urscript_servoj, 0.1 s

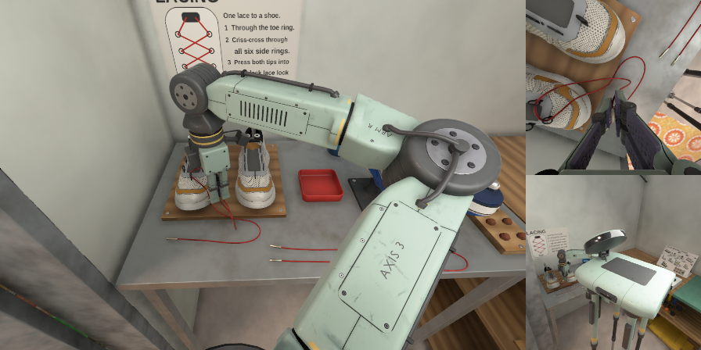R joints 67 110 -76 115 114 -94 -50, 637 -38 121, -1 -1 -100, -98 -19 1, 5. Torso joints 599. Base. Head -17 41. Camera 236 -25 517, 72 -22 -66, -29 -96 0
servoj([1.1661, 1.9216, -1.3254, 2.0011, 1.9924, -1.6468, -0.8702])
rq_move(245)
set_torso([0.599])
set_base([0.000, 0.000, 0.0000])
set_head([-0.2987, 0.7216])

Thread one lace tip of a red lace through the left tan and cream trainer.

servoj([1.0167, 1.9612, -1.3521, 1.8476, 1.9140, -1.6847, -0.6768])
rq_move(255)
